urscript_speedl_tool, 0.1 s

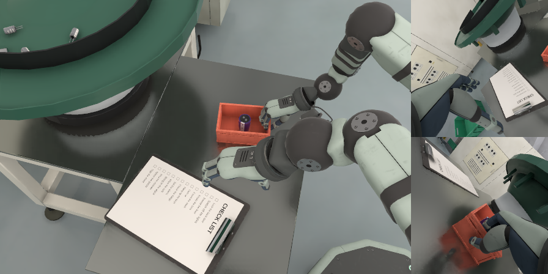R 146 884 596, -27 96 -3, -96 -27 -7, 0, tips 13 30 104, 15 44 105, 4 42 105, -11 40 103. L 34 588 288, 0 100 0, 96 0 -28, 81, tips 13 10 103, 18 -89 104, 3 -89 105, -11 -90 102. Camera 920, -3 84 54, 100 4 0

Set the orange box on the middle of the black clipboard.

speedl(in_tool([0.000, 0.000, 0.000, 0.00, 0.00, 0.00]), a=5) # right
rq_move(255) # right
set_thumb([0.000, 0.000, 0.000]) # right
set_index([0.000, 0.000, 0.000]) # right
set_middle([-0.001, -0.013, -0.006]) # right
set_ring([0.009, -0.023, -0.013]) # right
speedl(in_tool([0.000, 0.000, 0.000, 0.00, 0.00, 0.00]), a=5) # left
rq_move(0) # left
set_thumb([0.000, 0.000, 0.000]) # left
set_index([0.000, 0.000, 0.000]) # left
set_middle([0.000, 0.000, 0.000]) # left
set_ring([0.000, 0.000, 0.000]) # left
